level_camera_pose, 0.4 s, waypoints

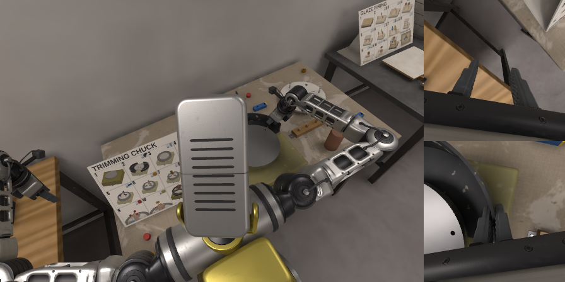R 172 770 655, -31 91 27, 65 0 76, 6. L -632 644 294, 0 100 0, 82 0 -57, 48. Base. Camera 895, -10 80 59, 99 12 0
R543693414469591527565500576006 L342661324500600500582500443048 B500500500

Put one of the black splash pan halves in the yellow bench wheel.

R529693419460591511528501596000
